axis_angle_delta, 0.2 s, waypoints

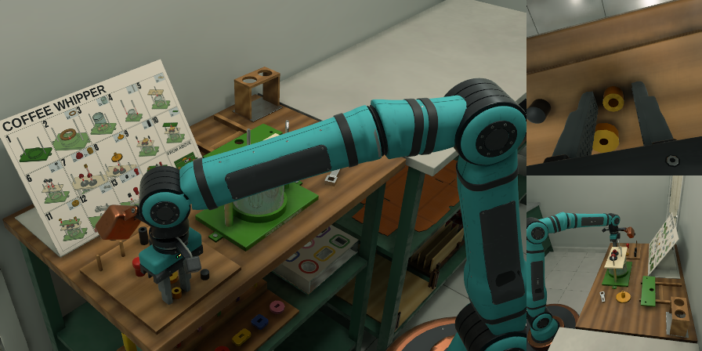R 387 623 25, 0 0 -100, -20 98 0, 34. Base. Camera -349 951 847, 66 -48 -58, -58 -81 0

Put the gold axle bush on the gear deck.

position: 0.0 -0.1 0.0; rotation: 0.83 -0.56 0.00 0.4; gripper: 0.9
